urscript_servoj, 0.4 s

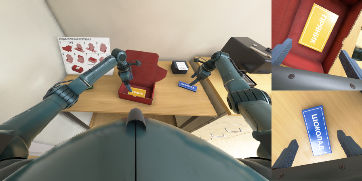R joints 55 34 -24 40 53 -88 -74, 587 -429 880, 11 22 -97, 88 -47 -1, 84. L joints 56 15 -56 77 62 -93 -44, 517 32 919, -2 -24 -97, -100 5 0, 102. Torso joints 451. Base. Head 0 52. Camera 105 -1 1371, 62 0 -79, 0 -100 0
servoj([0.9555, 0.5961, -0.4195, 0.6934, 0.9187, -1.5354, -1.2972]) # right
rq_move(60) # right
servoj([0.9826, 0.2535, -0.9701, 1.3368, 1.0807, -1.6196, -0.7701]) # left
rq_move(20) # left
set_torso([0.451])
set_base([0.000, 0.000, 0.0000])
set_head([-0.0003, 0.9073])

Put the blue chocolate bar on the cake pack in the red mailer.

servoj([0.9549, 0.5962, -0.4196, 0.6956, 0.9183, -1.5358, -1.2956]) # right
servoj([0.8525, 0.5255, -0.8181, 1.5774, 1.0276, -1.6266, -0.3373]) # left
set_base([0.000, 0.000, -0.0001])
set_head([0.0012, 0.9070])
